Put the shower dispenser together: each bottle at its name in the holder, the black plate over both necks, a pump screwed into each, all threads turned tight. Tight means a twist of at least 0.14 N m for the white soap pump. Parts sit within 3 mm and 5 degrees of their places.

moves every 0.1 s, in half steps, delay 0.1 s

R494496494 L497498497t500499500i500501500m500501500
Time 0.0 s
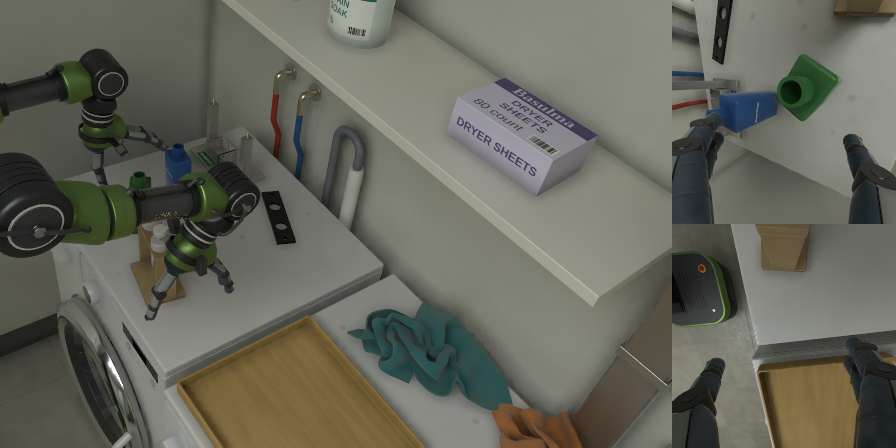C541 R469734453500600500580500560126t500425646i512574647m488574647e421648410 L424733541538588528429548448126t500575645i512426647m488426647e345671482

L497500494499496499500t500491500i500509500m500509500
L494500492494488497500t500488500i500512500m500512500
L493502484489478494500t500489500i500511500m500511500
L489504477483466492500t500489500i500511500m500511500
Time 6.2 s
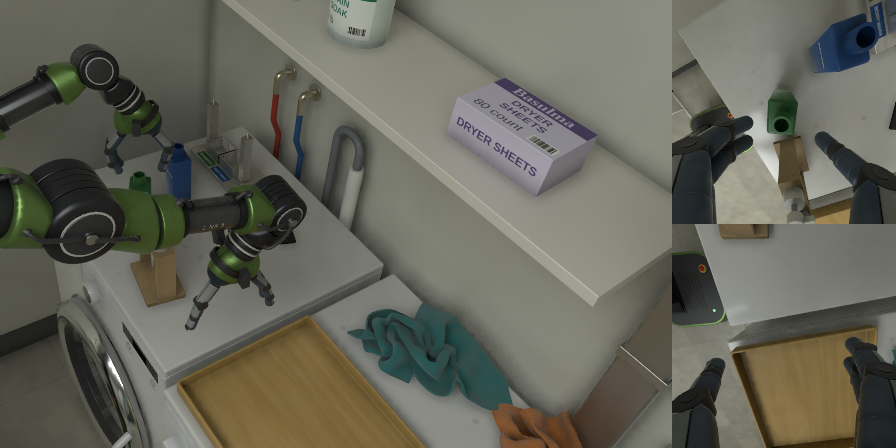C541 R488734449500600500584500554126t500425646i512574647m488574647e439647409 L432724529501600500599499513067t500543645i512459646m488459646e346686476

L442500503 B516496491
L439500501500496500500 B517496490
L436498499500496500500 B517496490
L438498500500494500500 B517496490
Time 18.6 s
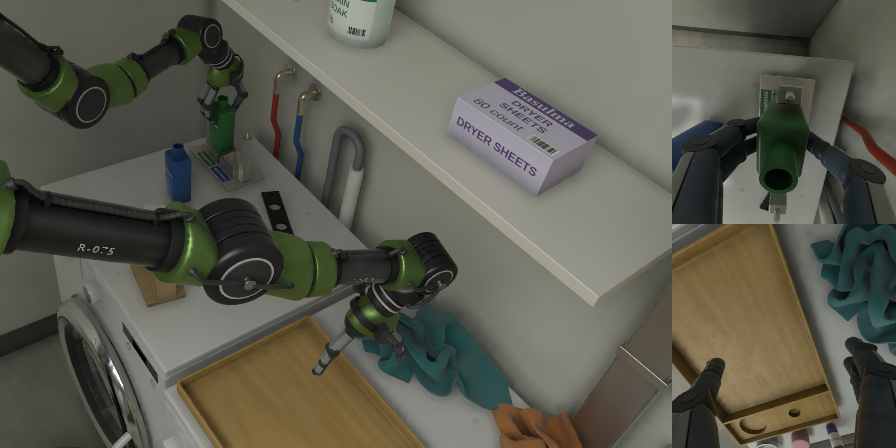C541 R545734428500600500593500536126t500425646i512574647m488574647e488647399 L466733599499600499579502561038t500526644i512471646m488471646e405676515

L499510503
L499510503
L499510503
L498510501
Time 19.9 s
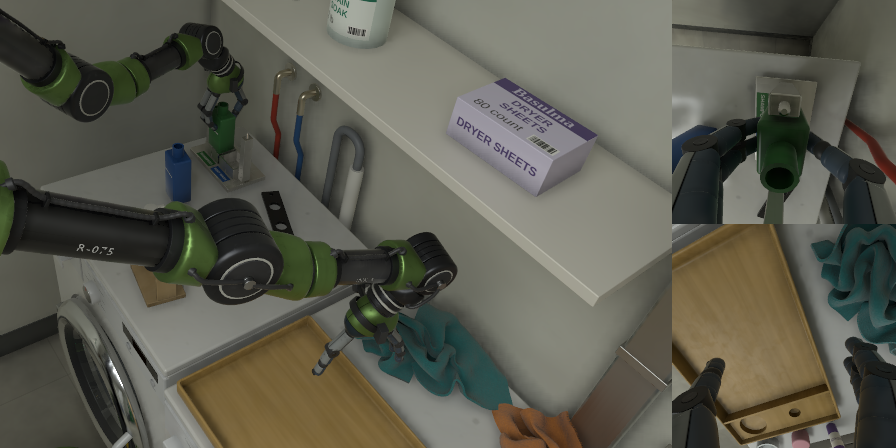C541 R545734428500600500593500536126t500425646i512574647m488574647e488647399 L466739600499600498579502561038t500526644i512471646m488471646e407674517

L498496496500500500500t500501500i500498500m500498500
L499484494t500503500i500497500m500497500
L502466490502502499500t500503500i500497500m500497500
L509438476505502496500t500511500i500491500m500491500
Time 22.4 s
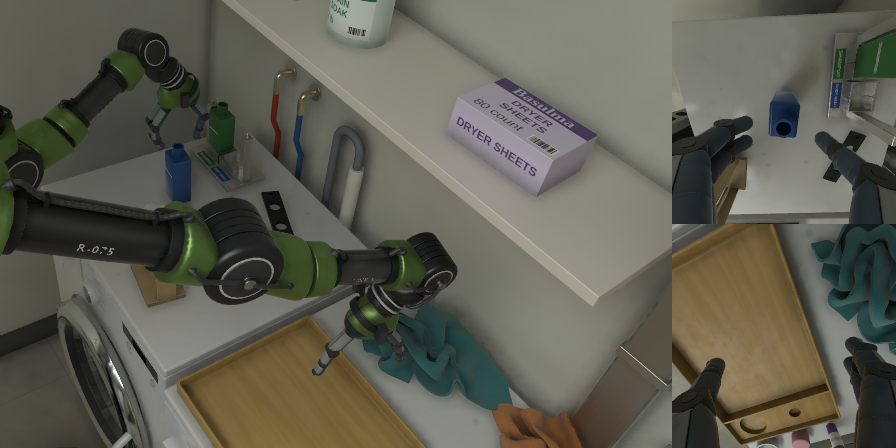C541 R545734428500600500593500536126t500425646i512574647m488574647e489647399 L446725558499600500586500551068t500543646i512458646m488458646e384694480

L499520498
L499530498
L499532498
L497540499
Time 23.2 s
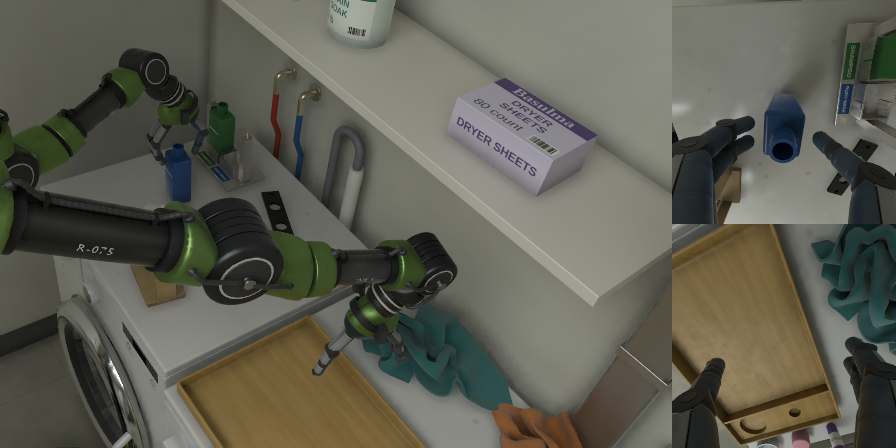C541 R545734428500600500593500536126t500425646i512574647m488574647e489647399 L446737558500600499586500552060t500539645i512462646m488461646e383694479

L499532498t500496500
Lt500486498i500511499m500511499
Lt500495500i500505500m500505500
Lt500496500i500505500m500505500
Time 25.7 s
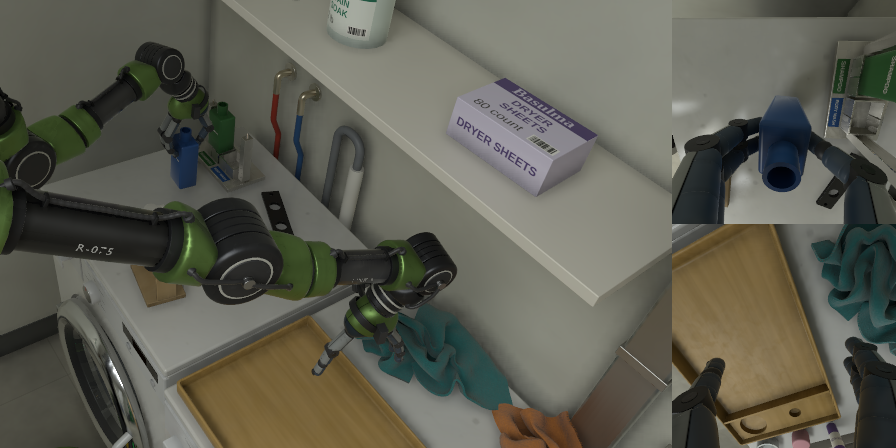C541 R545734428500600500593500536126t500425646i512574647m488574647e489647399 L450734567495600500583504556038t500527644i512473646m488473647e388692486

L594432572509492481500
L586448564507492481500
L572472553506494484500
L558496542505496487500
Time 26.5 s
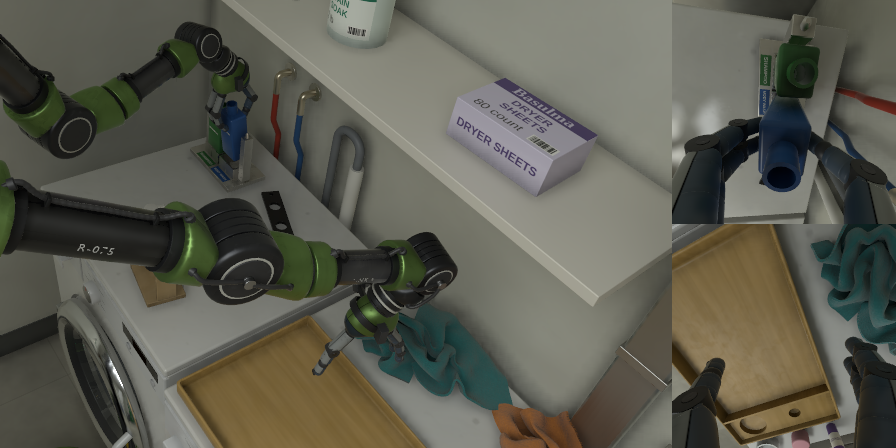C541 R545734428500600500593500536126t500425646i512574647m488574647e488647399 L473727585509599505578489561038t500527644i512473646m488473647e402684502

hold
L498498496502500499500
hold
hold
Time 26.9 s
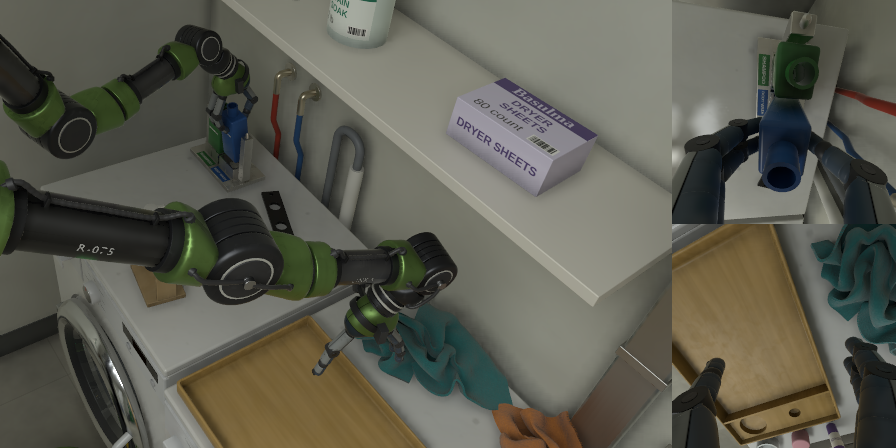C541 R545734428500600500593500536126t500425646i512574647m488574647e488647399 L474728585510599506578489561038t500527644i512473646m488473647e402684502

L497498499
L498502501495502498500
L497506503490502498500
L495506504488502497500
L495506502489502496500
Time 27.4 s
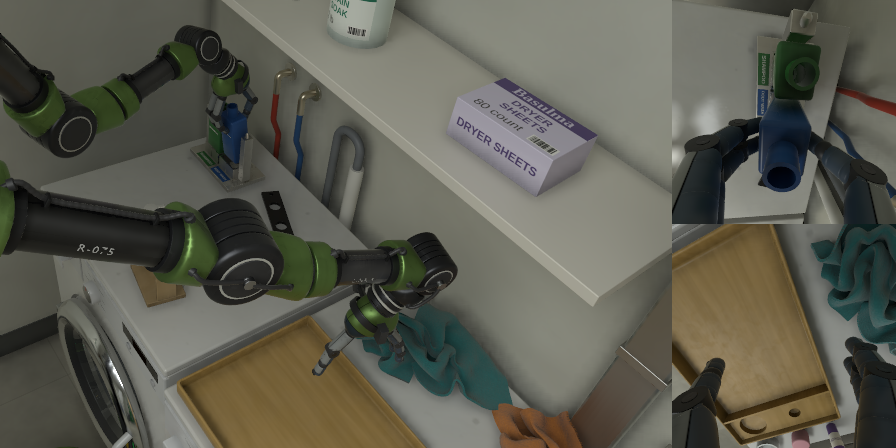C541 R545734428500600500593500536126t500425646i512574647m488574647e488647399 L474729585511599504578489561038t500527644i512473646m488473647e402683503

L496506500
L497504499
L495502498
L490500498t500472489m500526490
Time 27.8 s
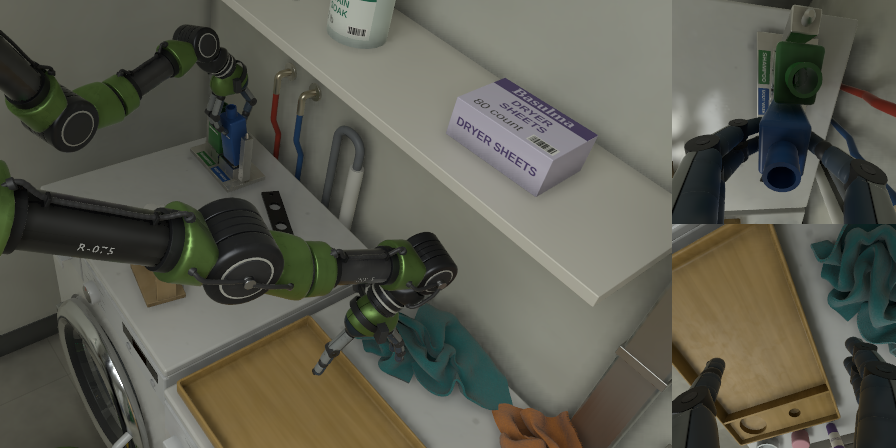C541 R545734428500600500593500536126t500425646i512574647m488574647e488647399 L473731586512599499579491561038t500527644i512473646m488473647e402682505

L486500498
L484498498
L490500498500500504500
L501500497500500509500
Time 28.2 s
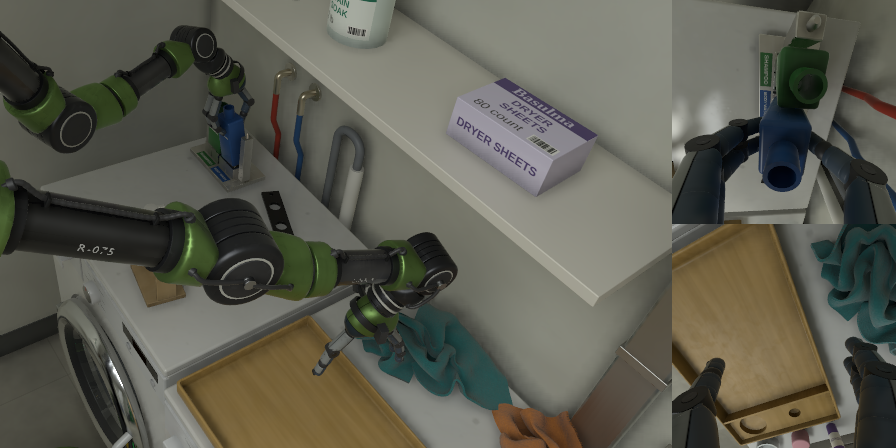C541 R545734428500600500593500536126t500425646i512574647m488574647e488647399 L471731586513599499579491561038t500528644i512473646m488473647e401683505

L510504498499500513500
L512504497500500515500
L510506498500500515500
L510506498499500513500
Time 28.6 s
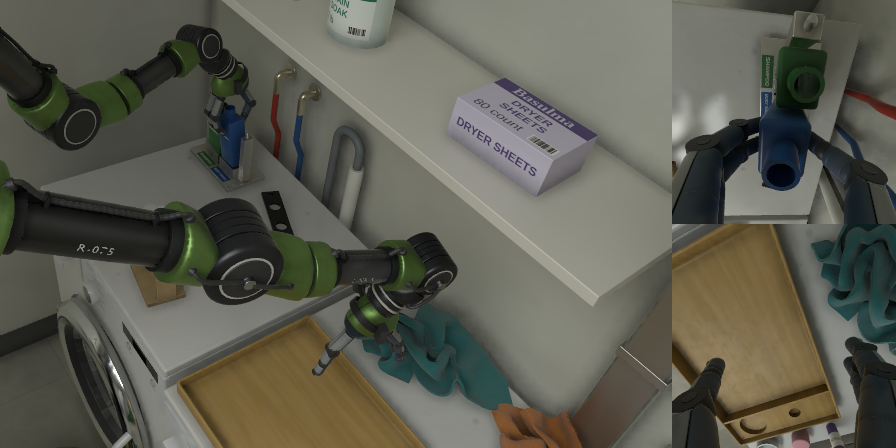C541 R545734428500600500593500536126t500425646i512574647m488574647e488647399 L473732586507600499579495561038t500528644i512473647m488473647e404681506

L512506497499500512500
L509506496500500509500
L506508495499500507500
L505508496
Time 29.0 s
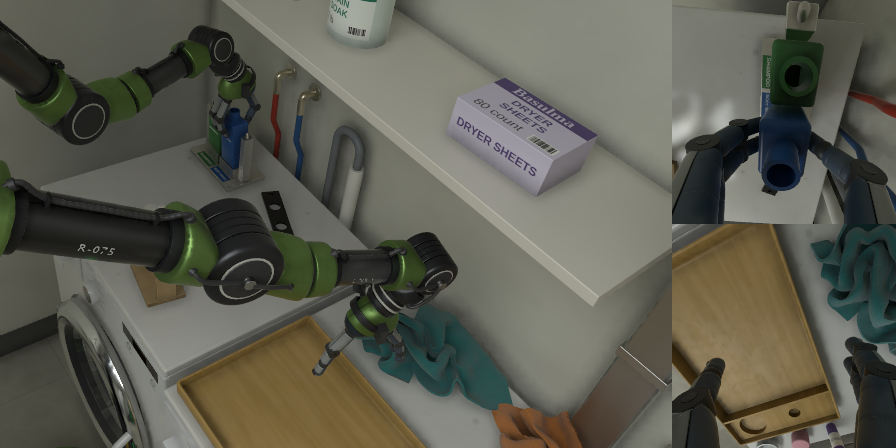C541 R545734428500600500593500536126t500425646i512574647m488574647e488647399 L474733586500600498579501561038t500528644i512473647m488473647e407679508

L505510496
L505510496
L503512497
L503510497
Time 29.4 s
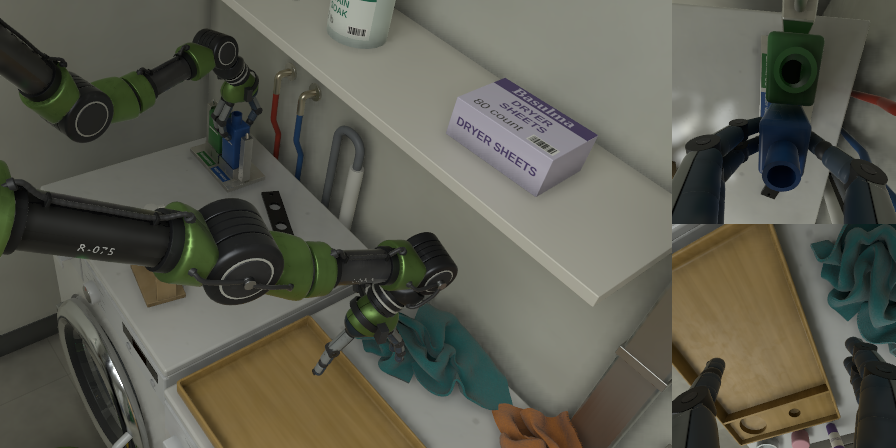C541 R545734428500600500593500536126t500425646i512574647m488574647e488647399 L475735586498600498579503561038t500528644i512473647m488473647e408678508

L501510497
L501510497
L499510498
L499506498
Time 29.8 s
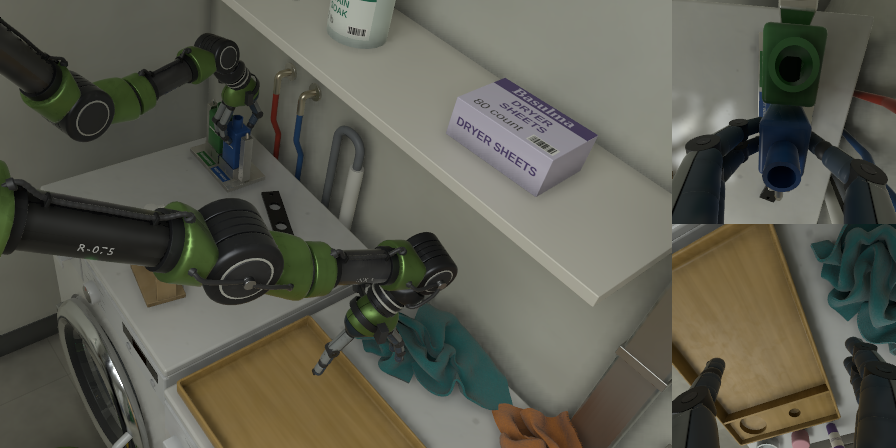C541 R545734428500600500593500536126t500425646i512574647m488574647e488647399 L476738586498600498579503561038t500528644i512473647m488473647e409678509

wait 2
Lt500477492i500521493m500521493
Lt500491498i500508498m500508498
Lt500501500i500499500m500499500
L498496496t500502500i500498500m500498500
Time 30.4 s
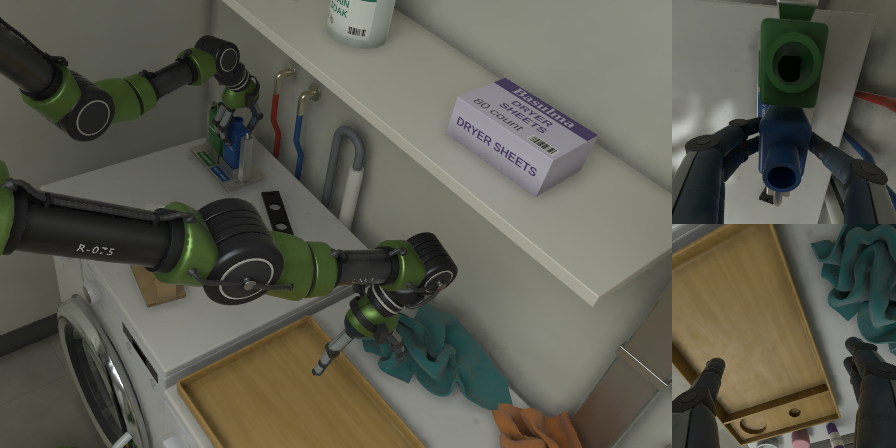C541 R545734428500600500593500536126t500425646i512574647m488574647e488647399 L476739586498600498579503561039t500528644i512472647m488472647e409678509

L498484495t500503500i500497500m500497500
L500466491501502497500t500503500i500496500m500496500
L505442482502506495500t500512501i500489500m500489500
L514426467503510492500t500510501
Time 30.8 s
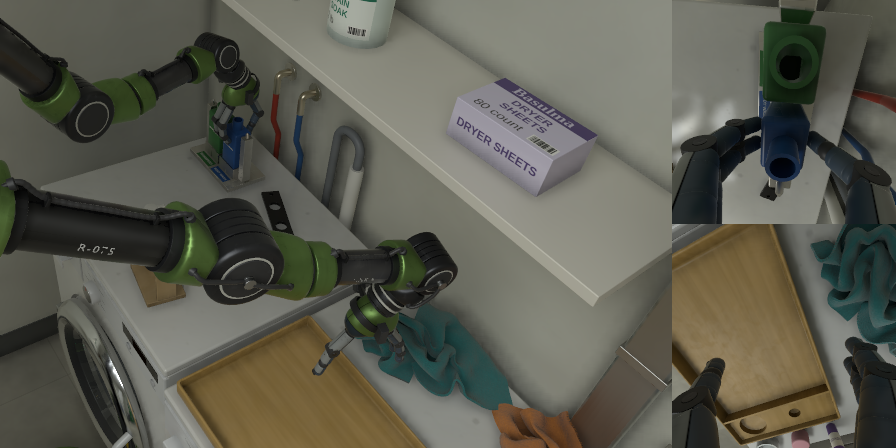C541 R545734428500600500593500536126t500425646i512574647m488574647e488647399 L476736586499600498580502561046t500532644i512469647m488469647e408678508

L526416445505516487500i500493500m500493500
L537416426508522483500
L543436415509524481500
L546462416508522483500
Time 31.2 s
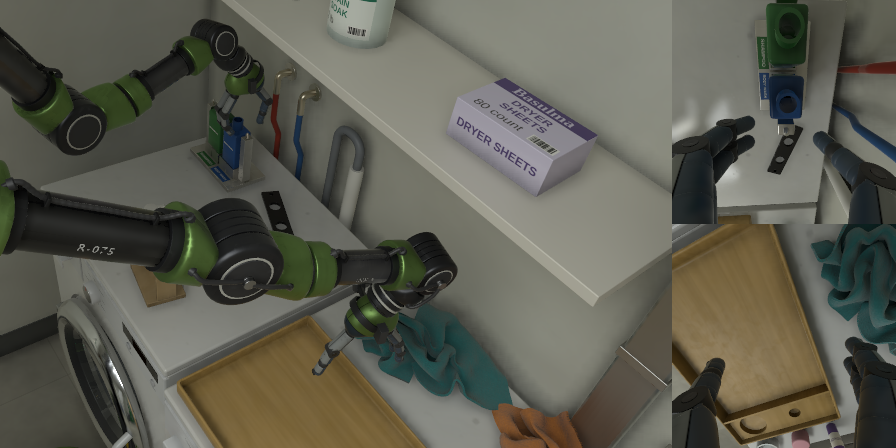C541 R545734428500600500593500536126t500425646i512574647m488574647e488647399 L481722577507600502585493552064t500541645i512460647m488461647e406682503

L543504430
L543538445504508498500
L552566446501510506500
L562580439500516511500
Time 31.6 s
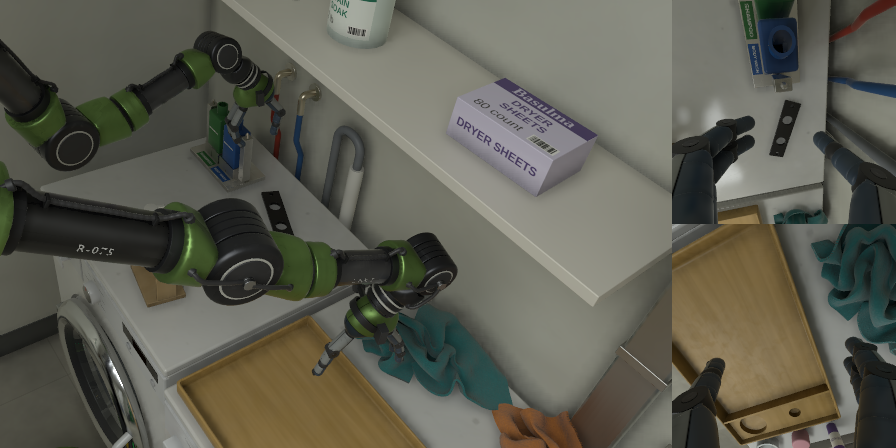C541 R545734428500600500593500536126t500425646i512574647m488574647e488647399 L489723565512599504589488545064t500541645i512460647m488460647e405685496

L571592429498522514500
L570602427496524515500
L558600439497522512500
L541592455498516510500
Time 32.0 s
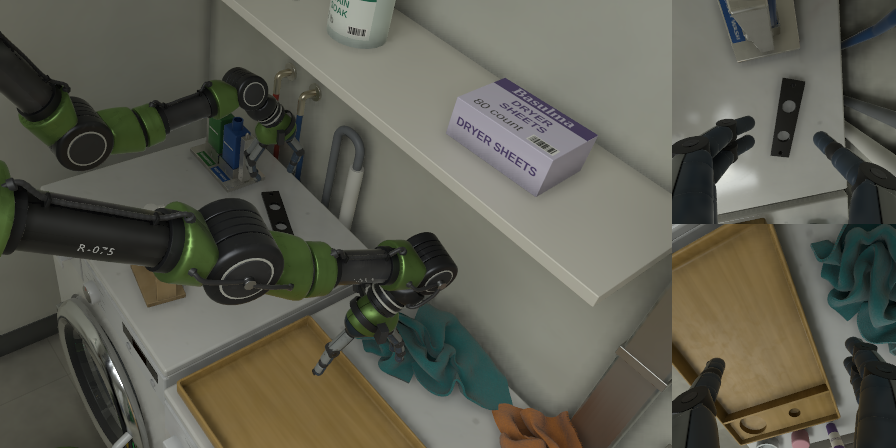C541 R545734428500600500593500536126t500425646i512574647m488574647e488647399 L501740554503600501594496533064t500541645i512460647m488460647e412683495

L523572472
L510552484498504501500
L501528493
L499510498
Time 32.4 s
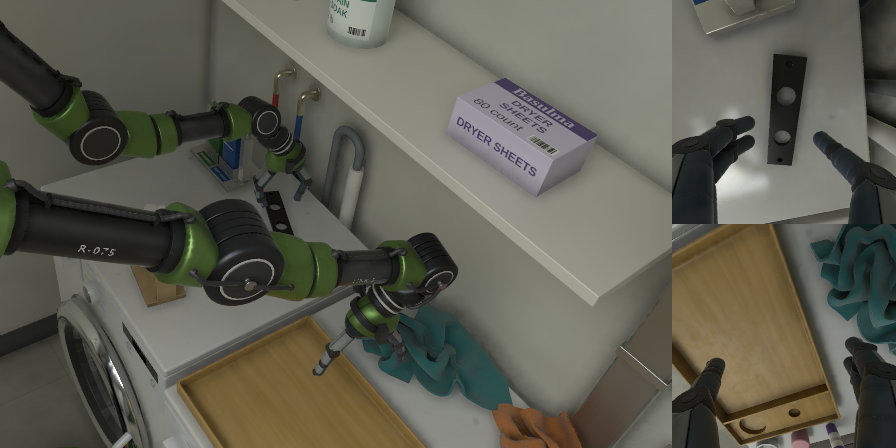C541 R545734428500600500593500536126t500425646i512574647m488574647e488647399 L506752549500600500596500528064t500541645i512460647m488460647e418679496

hold
hold
hold
L497508499
L497518499501500502500
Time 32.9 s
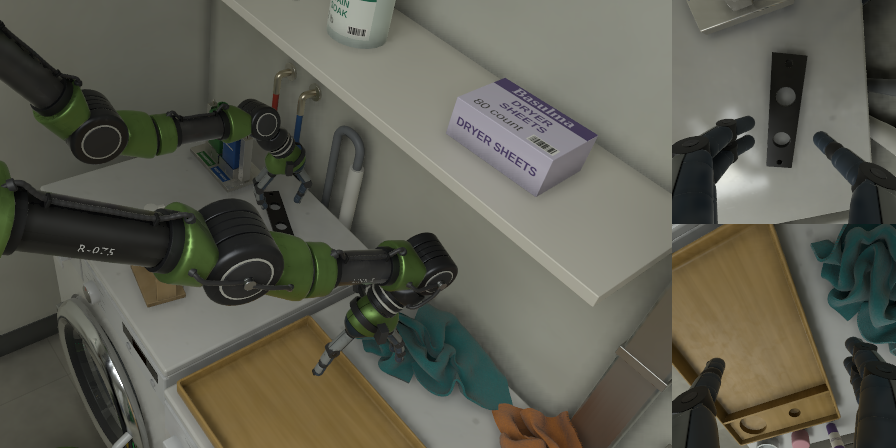C541 R545734428500600500593500536126t500425646i512574647m488574647e488647399 L506753549500600500596500528064t500541645i512460647m488460647e418679496

L497524499
L499526498t500496500i500504500m500504500
L499530498t500495500
L497534499t500497500i500503500m500503500
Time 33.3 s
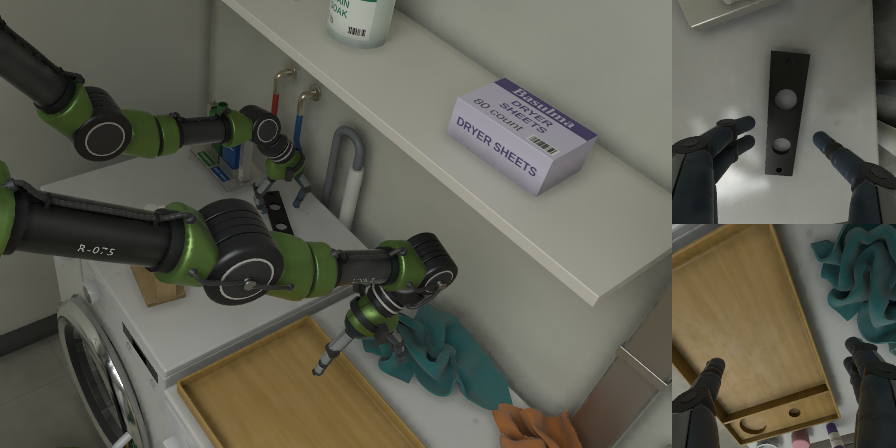C541 R545734428500600500593500536126t500425646i512574647m488574647e488647399 L506758550499600500596501528061t500540645i512462647m488462647e420678497

L497530499
L497524497t500493499i500506499m500506499
L497512497t500497500i500503500m500503500
Lt500493499i500505499m500505499
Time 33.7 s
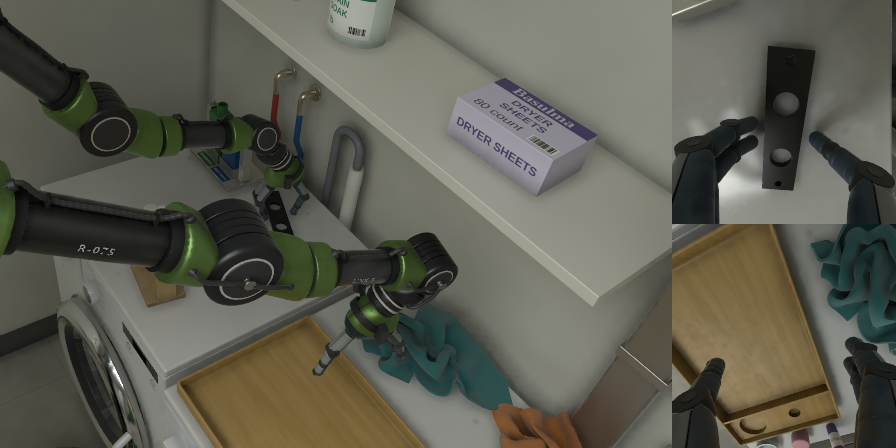C541 R545734428500600500593500536126t500425646i512574647m488574647e488647399 L506763550499600500596501528052t500535645i512466646m488466646e422676499

Lt500501500i500500501m500500501
Lt500497500i500504500m500504500
Lt500496500i500504500m500504500
L499498498t500496501i500505500m500505500
Lt500496500i500505500m500505500
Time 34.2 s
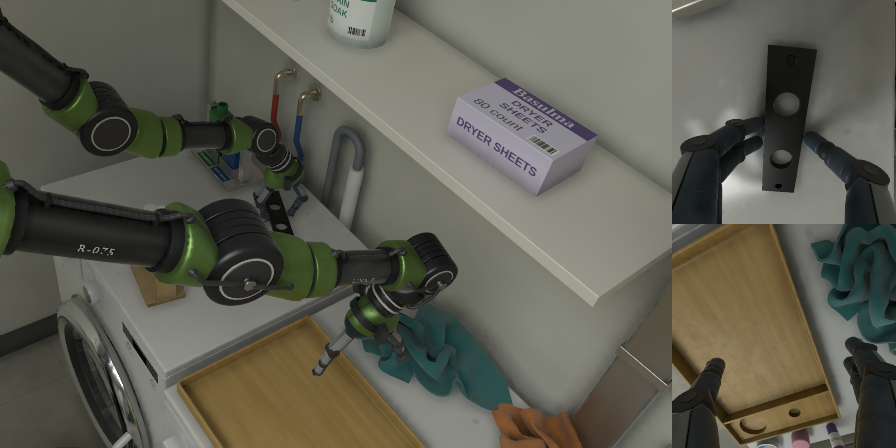C541 R545734428500600500593500536126t500425646i512574647m488574647e488647399 L506763550500600500596500528043t500530645i512470646m488470646e422676499

Lt500496500i500505500m500505500
Lt500499500i500501500m500501500
Lt500494499i500503499m500504499
hold
Lt500493498i500504499
Li500504499m500504499
hold
Lt500496499i500505499m500505499
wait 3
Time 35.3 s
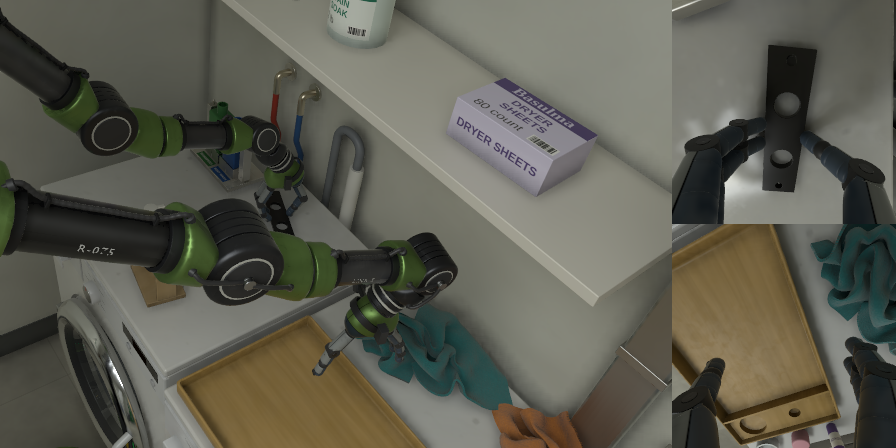C541 R545734428500600500593500536126t500425646i512574647m488574647e488647399 L506763550500600500596500528036t500527645i512473646m488473646e422676499

hold
hold
L497500497499502498500
hold
hold
L497500497500500500500
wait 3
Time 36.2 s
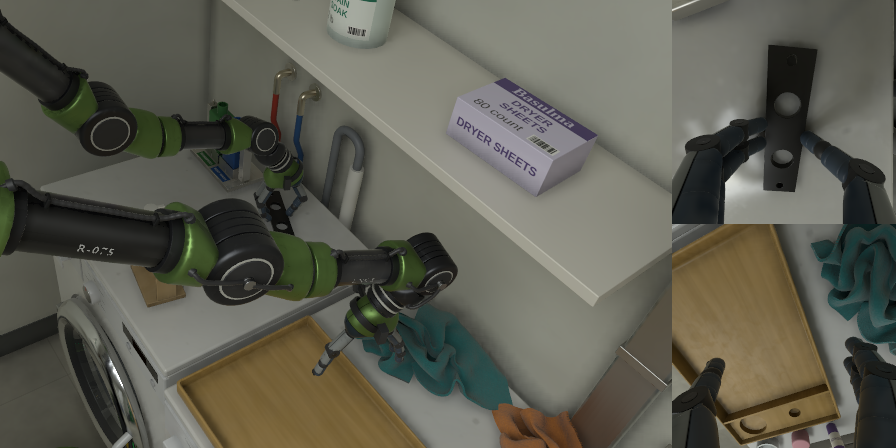C541 R545734428500600500593500536126t500425646i512574647m488574647e488647399 L506763550500600500596500527036t500527645i512474646m488474646e422676499

L497498497
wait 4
L498496496501498502500
hold
Lt500495500
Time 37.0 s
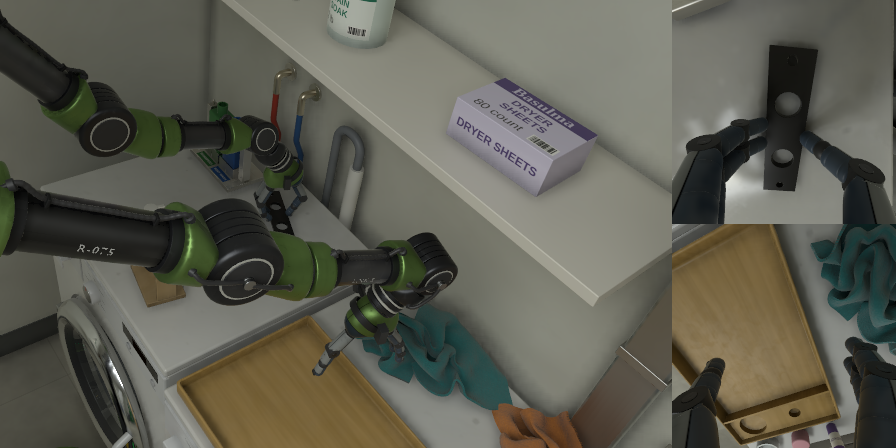C541 R545734428500600500593500536126t500425646i512574647m488574647e488647399 L506763550500600500596500528034t500525644i512475646m488475646e422676498

Lt500496500
L497498497t500496500i500503500m500503500
Lt500495499i500504499m500505499
Li500504499m500505499
Lt500494498i500505499m500505499
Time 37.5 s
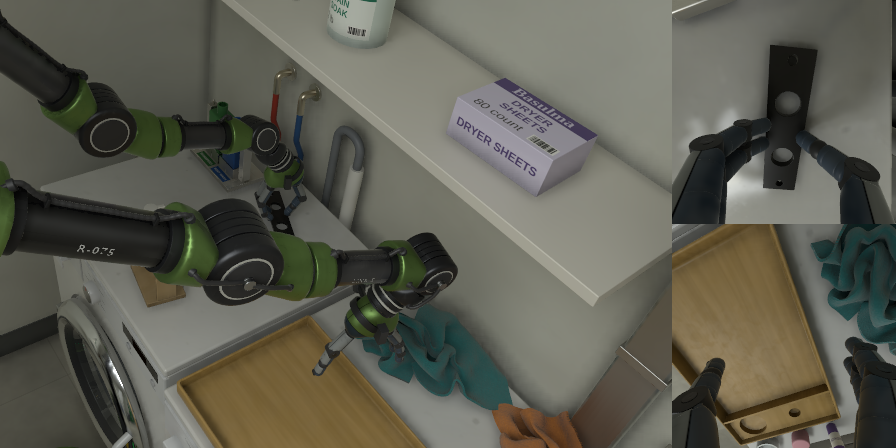C541 R545734428500600500593500536126t500425646i512574647m488574647e488647399 L506763549500600500596500528027t500522644i512478646m488478646e422676498

Lt500493498m500505499
L497498497t500492498i500506499m500506499
L494484496t500491497m500507498
L491466495i500507498
L479442488501498497500t500490497i500508498m500508498
L462422478501494497500t500489496i500509497m500509497
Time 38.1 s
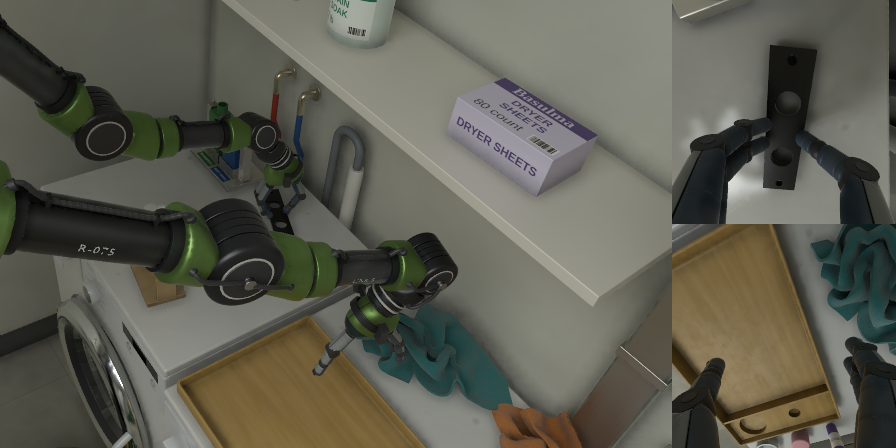C541 R545734428500600500593500536126t500425646i512574647m488574647e488647399 L505760549499600500596500528027t500521644i512478646m488478646e420678497

L434410466502492495500
L412400461504490494500t500487496i500510497m500510497
L395396466505488491500
L389394482507486490500t500486495i500512497m500512497
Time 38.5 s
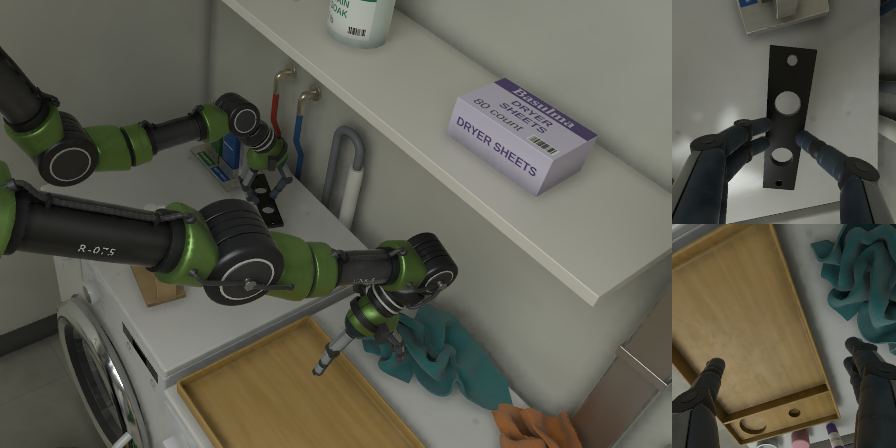C541 R545734428500600500593500536126t500425646i512574647m488574647e488647399 L494745544503600502594496533027t500521644i512478646m488478646e407687488

L395396514507484490500t500485494i500512496m500512496
L407400546507482490500
L424406580507480490500
L440416606508478488500
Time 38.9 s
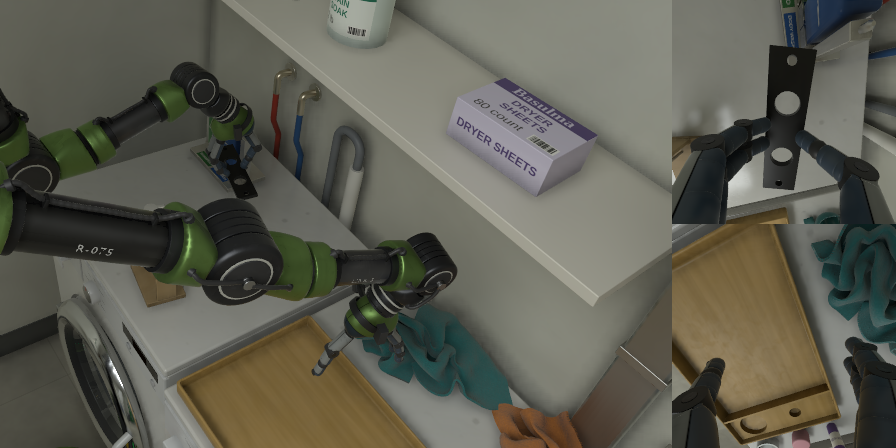C541 R545734428500600500593500536126t500425646i512574647m488574647e489647399 L477727547509599507590489541027t500521644i512477646m488477646e392692481

L455428625508476488500
L468438637507478486500
L480456641506480489500
L488472639503482492500
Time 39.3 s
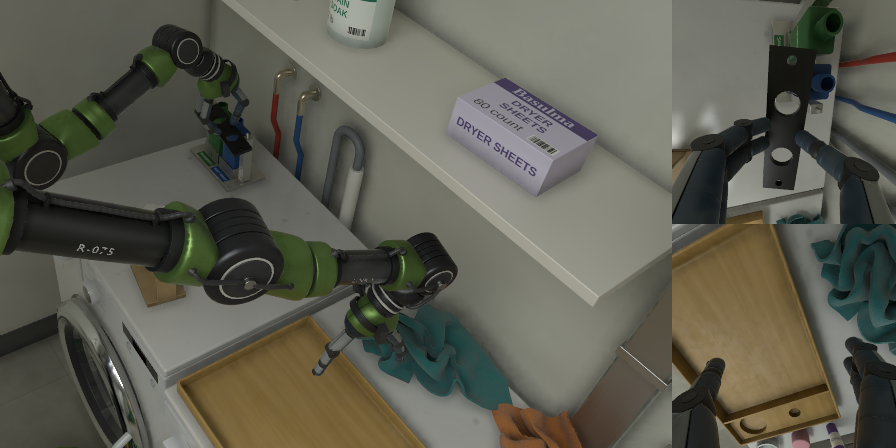C541 R545734428500600500593500536126t500425646i512574647m488574647e489647399 L470715568516598512583480552027t500521644i512477646m488477646e393691487

L495496621500484496500
L500514598499488498500
L501528561
L501530530
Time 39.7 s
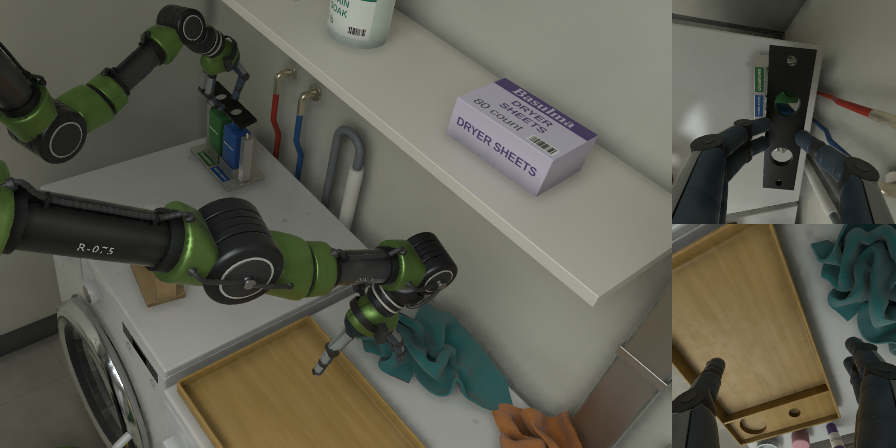C541 R545734428500600500593500536126t500425646i512574647m488574647e488647399 L469715589517598513578478559027t500521644i512477646m488477646e398686500

L500522509502498499500
hold
hold
L498498496
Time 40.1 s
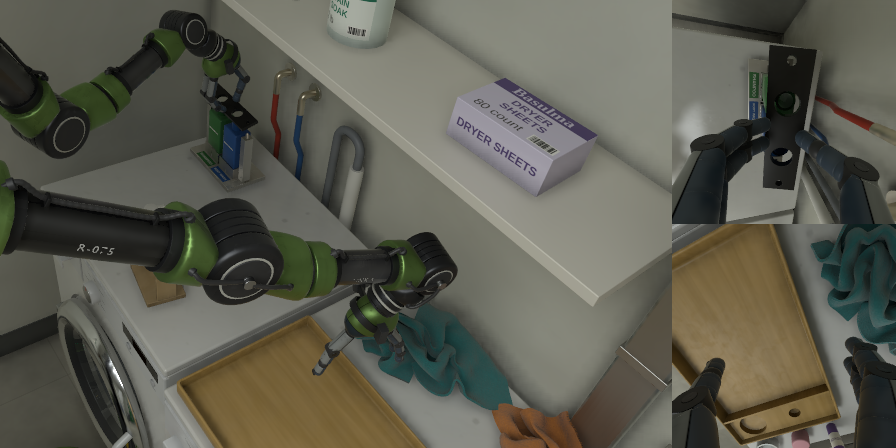C541 R545734428500600500593500536126t500425646i512574647m488574647e488647399 L469719592517598514577478560027t500521644i512477646m488477646e399685503

hold
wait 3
L499496494
hold
hold
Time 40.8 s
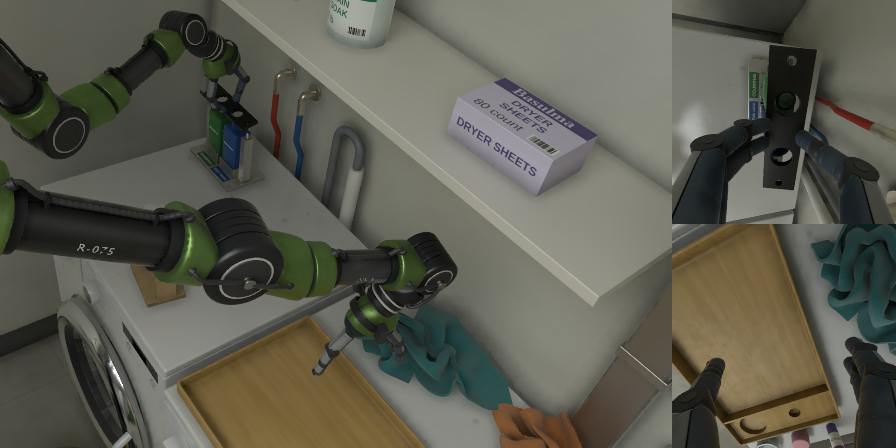C541 R545734428500600500593500536126t500425646i512574647m488574647e488647399 L469719592517598514577478560027t500521644i512477646m488477646e399685502

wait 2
L497500499
L497504497499500503500
L497508497497500503500
L497510497
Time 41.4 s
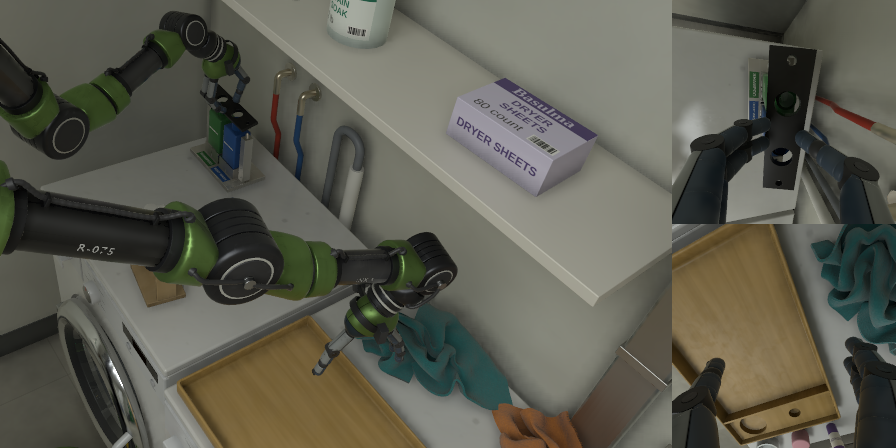C541 R545734428500600500593500536126t500425646i512574647m488574647e488647399 L469720592517598514577478560027t500521644i512477646m488477646e399685502

L499510498
L500506500
L503500501
L505498502
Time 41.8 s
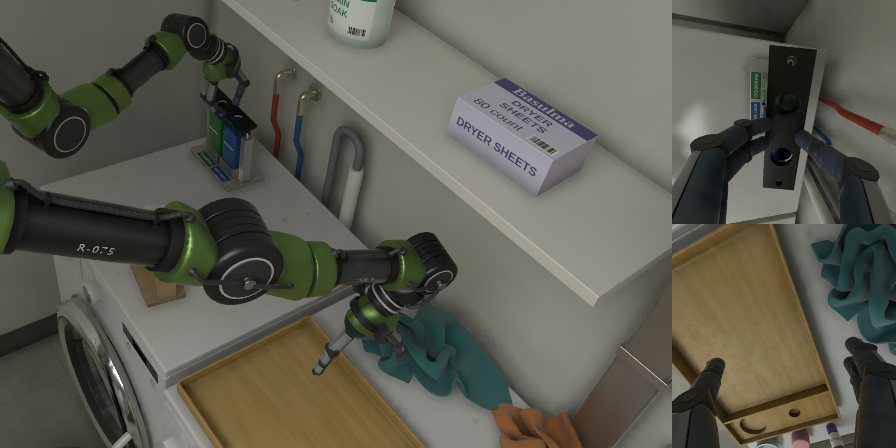C541 R545734428500600500593500536126t500425646i512574647m488574647e488647399 L469722592516598513577480560027t500521644i512477646m488477646e399684503

L505498502
L505500502496500506500
L504500500493500510500
L504500500490502516500
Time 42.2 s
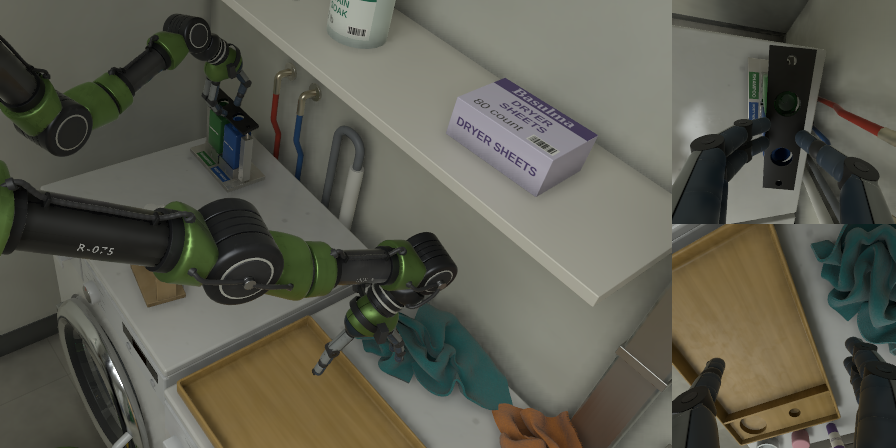C541 R545734428500600500593500536126t500425646i512574647m488574647e488647399 L470722592515598512577481560027t500521644i512477646m488477646e400684504

L504502500488500517500
L503502501486500517500
L502504499486500517500
L499504498490500516500
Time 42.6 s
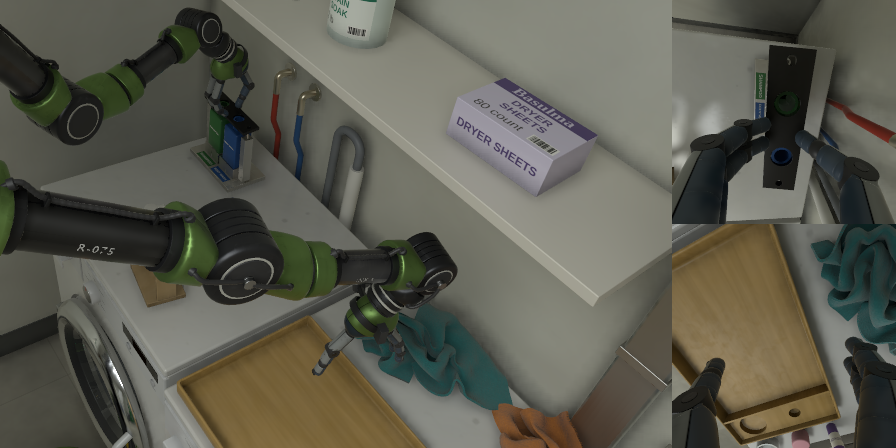C541 R545734428500600500593500536126t500425646i512574647m488574647e488647399 L471723593506600505579492561027t500521644i512477646m488477646e404680509

L498504496492500512500
L498506496
L498508496
L498510496
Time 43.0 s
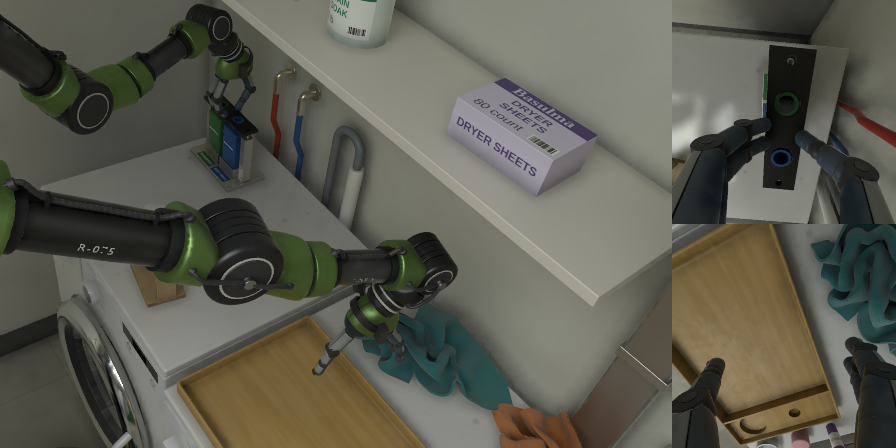C541 R545734428500600500593500536126t500425646i512574647m488574647e488647399 L471724593498600499579502561027t500521644i512477646m488477646e407677512

L498512496
L498510496
L498510496
hold
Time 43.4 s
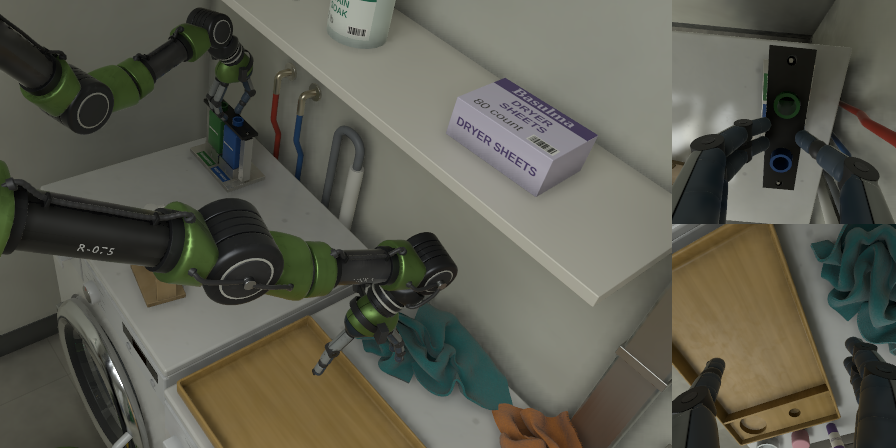C541 R545734428500600500593500536126t500425646i512574647m488574647e488647399 L471727593498600499579502561027t500521644i512477646m488477646e407677512

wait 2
Lm500513496
Lt500490496i500509497m500509497
Lt500503500i500497500m500497500
L497494497t500516501i500486500m500486500
L496480495501500497500t500519501i500483500m500483500
